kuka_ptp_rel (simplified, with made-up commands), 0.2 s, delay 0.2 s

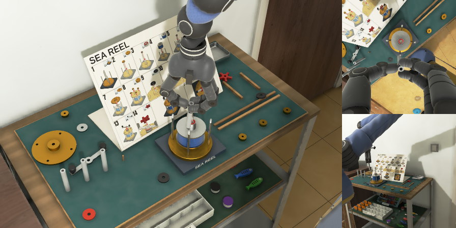R joints 124 22 -107 122 -70 24 -27, 590 -1 238, 1 0 -100, -81 -59 -1, 0, tips 0 -13 158, 15 9 160, -15 9 160. Torso joints 673. Base. Camera 54 594 1039, 49 -49 -72, -70 -72 1

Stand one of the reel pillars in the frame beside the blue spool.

PTP_REL {A1 -0.15, A2 -0.01, A3 -0.07, A4 0.03, A5 0.05, A6 -0.20, A7 0.02}
